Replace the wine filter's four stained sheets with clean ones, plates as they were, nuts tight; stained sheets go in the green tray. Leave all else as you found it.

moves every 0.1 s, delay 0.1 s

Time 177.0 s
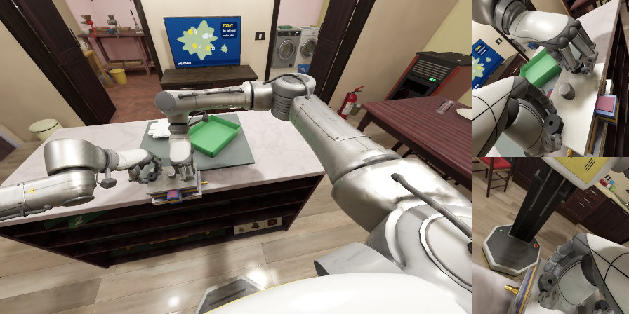C546 R459615344498600507505507400030t515527635i525574635m507573636r489543571e539549354 L425615338498600507449505414035t515474634i525423635m506423635r489457571e351555250 E481546

Rt501510498m500494498 Li500506500m500505500
Rt503528491i498490496m499486495r500501497 Lt500497500i499504499m500502499
Rt505541483i497482493m499479491r500500497 Lt502479495i498511496m500509496r500499498
Rt505539483i497482493r500500497 Lt504464487i497519493m499517492r500500497
Rt505539483i498481494m499479491r500500497 Lt505458481i497524491m499521490r500500497
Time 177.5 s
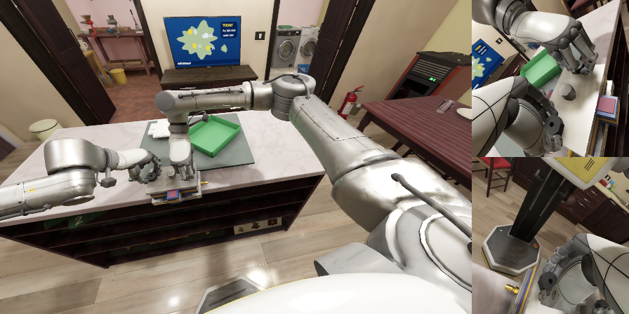C546 R459615344498600507505507400025t515530634i525571635m506572635r489544569e539549353 L425615338498600507449505414028t515473634i526429636m506429635r489457571e351554250 E481546

Rt505540483r500500497 Lt505459482r500500497
Rt505540482i497481493m499478490r500500497 Lt505459482i496525491m500520491r500500497
Rt505542481i496480493m500478490r500501497 Lt504459482r500500497
Rt504540482i497481493m501480491r500501497 Lt504461483r500499497
R501498499t504537484i497482494m501481492r500501497 Lt504463485i496523492m500518492r500499497
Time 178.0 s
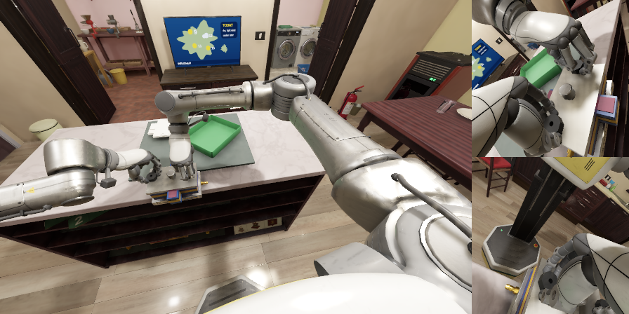C546 R459615344498600507505507400024t515530634i526571635m505571635r489544564e539549353 L425615337498600507449505414025t515471634i526429636m506431635r489457565e351554249 E481546

R501497501499500500500t504536485i497483494m500481492r500501498 L501498501498500500500t503465486i497522492m500517493r500499497
R501497502498500500500t503535486i497484495m500482492 L501497502497499500500t503466487i497521493m500516493
R500496503497500499500t503534487r500502499 L500496503497499500500t503467488m500515493r500499498
R500495504497500499500t503532487 L500495504498500499500t502469489i496519494m500514494
R500494505t502531488 L500495505498500499500t502469489i496518494m500513494r500498499
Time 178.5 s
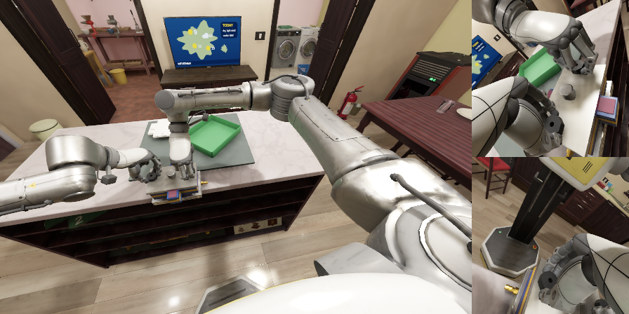C546 R458615344499600504505504400025t515531634i526572636m507573636r489546561e538550353 L425615338499600504450502413025t515472634i527430636m506432635r489455561e351553251 E481546

R500494505498500500500t502530489 L500494505498500500500t502470489i496517494m500512495
R500493504497500500500t502529489i497483494 L500496504498500500500t502471490i497516494m500511495
R500493503498500500500t502529489 L499497504498500500500t502472490
R500493503t502529489i497484494m498481492 L499498504t502471490
R499493504t502529489 L499497504t502469489m500512495
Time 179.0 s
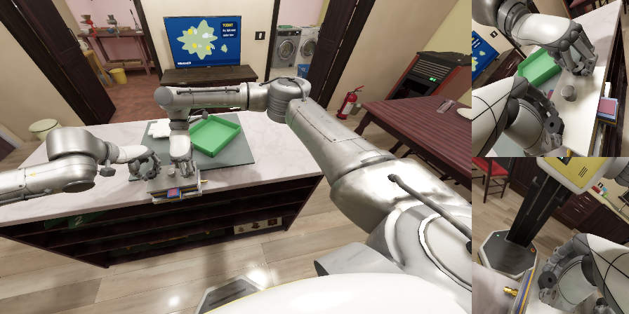C546 R458615346500600500505500400025t515531634i527572636m508573636r489547560e536551353 L424613340500600499450499413025t515473634i527430635m506432635r489453560e352551253 E481546

R499494504t502529489i496483494m499480491 L499498504t502469489i497517494
R498494505t502530488i496480493m500479490 L498499505t502469489
R498494505t502531488m500478490 L498499505t502469489
R498494505t502531487i496479493 L498499505t502469489
R499495504t502531487 Lt502469490
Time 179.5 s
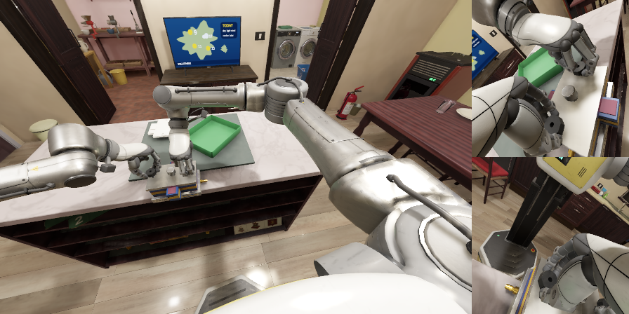C546 R457614348500600500505500400024t516532634i527573636m506573636r489547560e534551353 L423613342500600499450499414025t515472634i527431635m507432635r489453560e352551255 E481546

Rt502531487 Lt502469490i496516495
Rt502532487i497480493 Lt502470490
Rt502533487 Lt503469489
Rt502533487 Lt503470489
Rt502532487i496481493m500480491 L501501499t502470489
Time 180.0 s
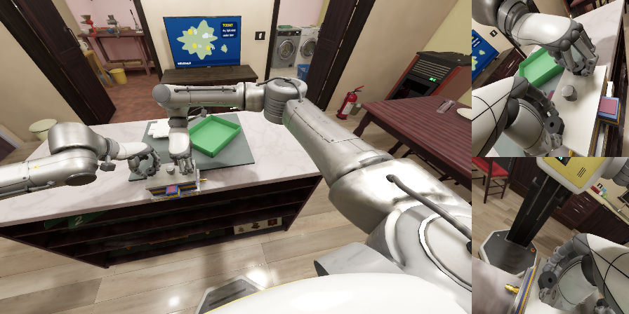C546 R457614349500600500505500400024t515531634i527572635m506573636r489547560e534551352 L423613343500600499450499413026t515472634i526430636m507432635r489453560e352550255 E481546

R501496499t502532487 L501502499t503469489i497517494
Rt502531488i497482494 L500502500t502470490
R499496500t502532488 L499500501t501478494i497513496m500508497
R498496501t502532488 L498499502t502476493i497514496m500509497
R498496502t502531488 L497498503501500501500t502473491i497515495m499510496
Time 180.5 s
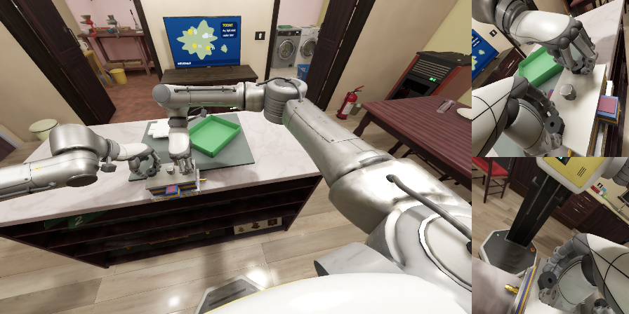C546 R456614349500600500505500400025t515531634i527572635m507573636r489547560e533551352 L422614343500600499450499414026t515472634i527430636m507432635r489453560e352551255 E481546

R498497502t502531488 L496499503t503469489i497517494m499512494
R497496502501500500500t502531488m499481492 L496499503501500500500t503468488i497518493m499513494
Rt502531488 Lt503466487i496520493m499514494
Rt502530489 L498498501t504464486m499514494
Rt502530489 Lt504464486
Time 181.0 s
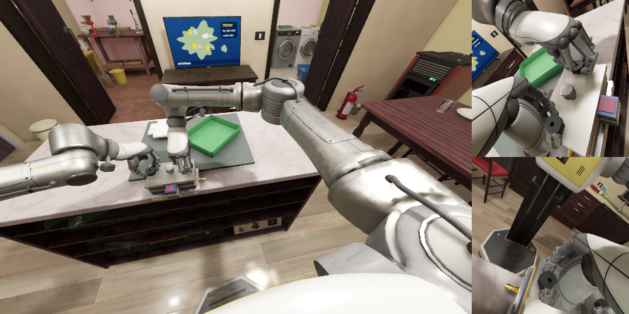C546 R455614350500600500505500400025t515531634i527572635m507573636r489547560e532551352 L421614344500600500450500414025t515472634i527430636m506432635r489453560e352551255 E481546

Rt502530489 Lt503465487
Rt502530489 Lt503467487i497520493m500513494
R501498500500499500500t502530489 L499499500t503468488i497519493
R502499499t502527490i496484494m499483492 L501499499t503468488
R502499498t501513497i498493498m499492497 L501499498t503469489m500512495
Rt500501500i501500500m500500501 Lt503469489
R502499499501502500500t500500499i501501500m500501500 L501499499t502472490i497517494m500511495
